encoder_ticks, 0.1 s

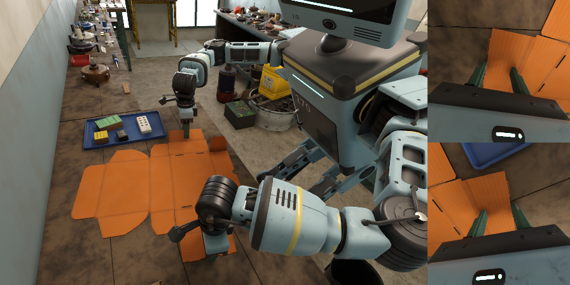R joints 112 36 -88 93 84 -84 63, 546 -166 14, 0 6 -100, -9 -99 -6, 52. L joints 112 48 -87 83 87 -84 30, 583 312 14, 0 -7 -100, -8 -99 7, 51. Torso joints 353. Base. Camera 688 560 574, -27 -72 -64, -95 29 7
3322,2454,1044,3112,3007,1091,2767,52,3317,2592,1063,2992,3041,1097,2392,51,353,0,0,2048

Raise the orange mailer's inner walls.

3309,2475,1066,3126,3025,1126,2750,50,3308,2603,1083,2990,3078,1110,2374,50,353,0,0,2048
